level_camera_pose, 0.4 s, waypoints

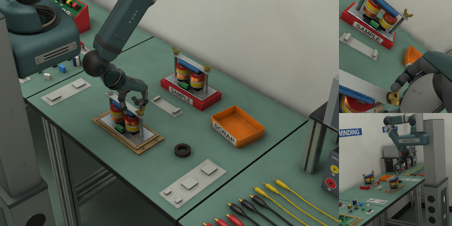R -115 1001 1277, -1 100 0, 89 1 45, 22, tips 15 19 124, 16 70 125, 6 43 74. Base. Camera 1136, 0 62 78, 100 1 0
R471750569499600500589501545022t500500500i500500500m500500500 B500500500

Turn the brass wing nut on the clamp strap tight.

R470750562500600500593500536024t500501500i498506501m500500499
